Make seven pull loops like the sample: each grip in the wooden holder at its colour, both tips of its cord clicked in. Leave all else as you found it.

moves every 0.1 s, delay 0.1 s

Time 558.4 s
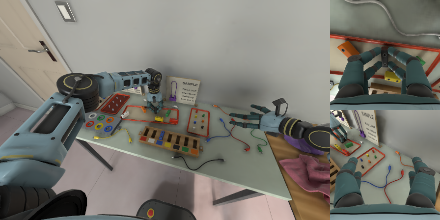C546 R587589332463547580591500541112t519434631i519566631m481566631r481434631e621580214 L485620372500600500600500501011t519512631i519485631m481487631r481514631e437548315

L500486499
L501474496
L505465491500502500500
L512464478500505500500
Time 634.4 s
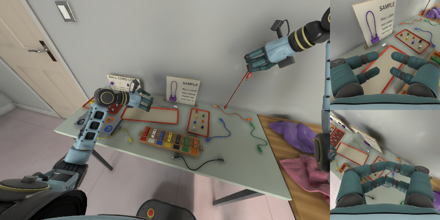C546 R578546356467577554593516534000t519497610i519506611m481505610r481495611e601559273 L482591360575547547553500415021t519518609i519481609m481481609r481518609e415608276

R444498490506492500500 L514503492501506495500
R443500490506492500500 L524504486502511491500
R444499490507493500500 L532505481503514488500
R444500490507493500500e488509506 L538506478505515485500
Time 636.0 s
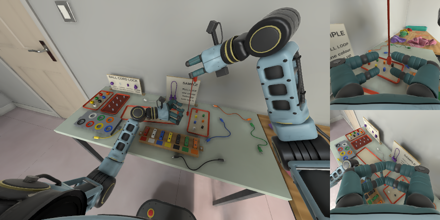C545 R525545348453562563580500560000t519497610i519506611m481505610r481495611e588569281 L525595345598503517517500402021t519518609i519481609m481481609r481518609e441617269

L505500500
hold
hold
hold
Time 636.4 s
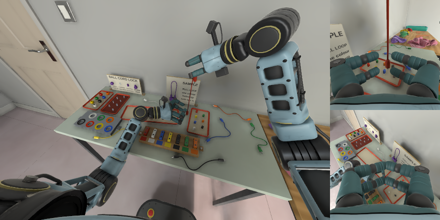C546 R524544347453562563580500560000t519497610i519506611m481505610r481495611e587569280 L526595345598503517517500401021t519518609i519481609m481481609r481518609e441617270

hold
hold
hold
hold
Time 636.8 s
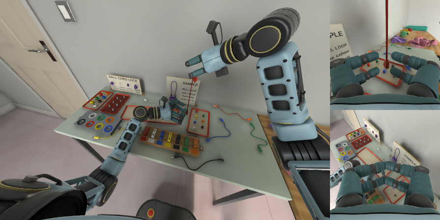C546 R524544347453562563580500560000t519497610i519506611m481505610r481495611e587569280 L526595345598503517517500401021t519518609i519481609m481481609r481518609e441617270

hold
hold
hold
hold
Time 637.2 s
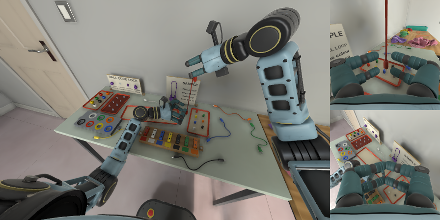C546 R524544347453562563580500560000t519497610i519506611m481505610r481495611e587569280 L526595345598503517517500401021t519518609i519481609m481481609r481518609e441617270

hold
L503497499
L507494499
L510490499
L512488499
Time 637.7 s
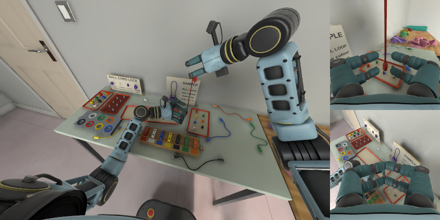C545 R525545348453562563580500560000t519497610i519506611m481505610r481495611e588569281 L528594345598503518518500402021t519518609i519481609m481481609r481518609e443617270

L511489500
L509491500
hold
hold
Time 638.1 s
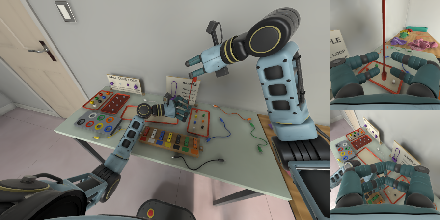C546 R524544347453562563580500560000t519497610i519506611m481505610r481495611e587569280 L531590345598504517517500401021t519518609i519481609m481481609r481518609e443616272

hold
hold
hold
hold
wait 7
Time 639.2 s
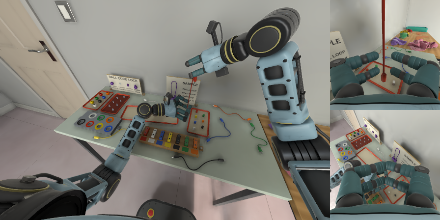C546 R524544347453562563580500560000t519497610i519506611m481505610r481495611e587569280 L531590345598503517517500401021t519518609i519481609m481481609r481518609e444616273

Lt500495500i500505500m500505500r500495500
hold
Lt500495500i500505500m500505500r500495500
Lt500495500i500505500m500505500r500495500
Lt500495500i500505500m500505500r500495500
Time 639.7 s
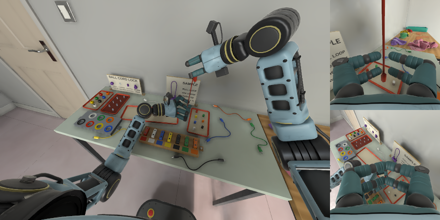C546 R524544347453562563580500560000t519497610i519506611m481505610r481495611e587569280 L531590345598503517517500401011t519513609i519486609m481486609r481514609e444616273

Lt500495500i500505500m500505500r500495500
Lt500495500i500505500m500505500r500495500
Lt500495500i500505500m500505500r500495500
Lt500494500i500505500m500505500r500495500
